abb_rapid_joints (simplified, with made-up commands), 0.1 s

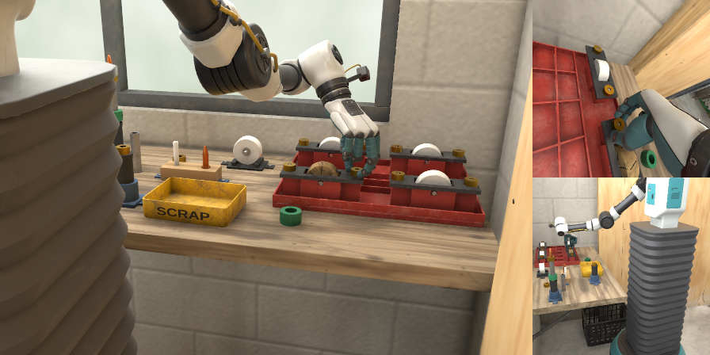R joints 39 17 42 -18 -104 122, 449 -489 81, 0 0 -100, -73 -69 0, 23, tips 15 26 124, 24 63 126, 7 64 125, -10 40 66, -22 39 59. Torso joints 447. Base. Camera -542 -436 406, 93 12 -34, 13 -99 1
MoveAbsJ [39.2,17.1,42.4,-17.5,-103.6,122.3], v10, fine, tool0;
g_MoveTo 23.0;
Set_thumb [15.4,25.5,124.4];
Set_index [24.0,62.6,125.6];
Set_middle [6.6,64.3,125.2];
Set_ring [-10.2,40.1,66.1];
Set_little [-21.7,39.2,59.4];
Set_torso [446.9];
Set_base [0.0,0.0,0.0];

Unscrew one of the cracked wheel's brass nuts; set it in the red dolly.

MoveAbsJ [35.0,17.1,49.2,-19.1,-102.5,115.3], v300, fine, tool0;
g_MoveTo 5.6;
Set_thumb [15.4,34.5,122.4];
Set_index [23.0,59.7,124.6];
Set_middle [5.6,57.3,124.2];
Set_ring [-10.2,40.1,64.1];
Set_little [-20.7,39.2,58.4];
Set_base [-0.1,0.1,0.0];
